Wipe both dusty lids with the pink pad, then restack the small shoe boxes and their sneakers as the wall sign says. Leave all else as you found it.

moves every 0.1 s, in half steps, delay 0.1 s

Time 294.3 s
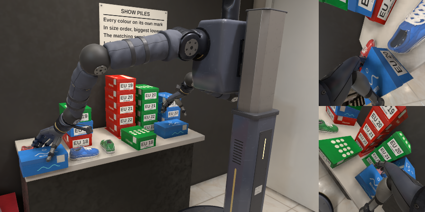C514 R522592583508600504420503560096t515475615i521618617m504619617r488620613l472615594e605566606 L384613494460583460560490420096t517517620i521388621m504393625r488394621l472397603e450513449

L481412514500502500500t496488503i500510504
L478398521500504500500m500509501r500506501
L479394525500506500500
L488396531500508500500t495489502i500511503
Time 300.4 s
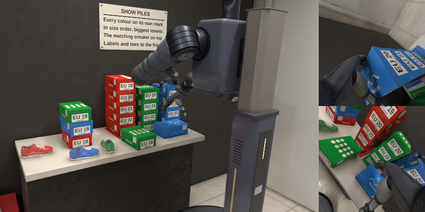C514 R522592583507600504420503560096t515475615i521618617m504619617r488620613l472615594e605565606 L515567654460582540420490440096t515526615i521381615m504381618r488383615l472386595e479538552

L495478497
L490456492r500499499
L469444478498500498500
L447440462
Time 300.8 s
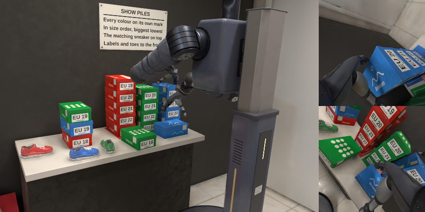C514 R522592583507600504420503560096t515475615i521618617m504619617r488620613l472615594e605565606 L512559651460582540420490440096t515526616i521382616m504381617r487380614l472384593e475535552

L430446452496500499500
L423456445496500499500
L418462444496500499500
L418468442495500497500
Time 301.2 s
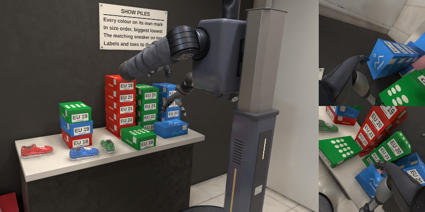C514 R522592583507600504420503560096t515475615i521618617m504619617r488620613l472615594e605565606 L493548638461584538420489441096t515526616i521382616m504381617r487380613l472384593e463532542

L416472442495500497500
L416474442496500499500
L416474440496500499500e452480439
L416476440495500497500
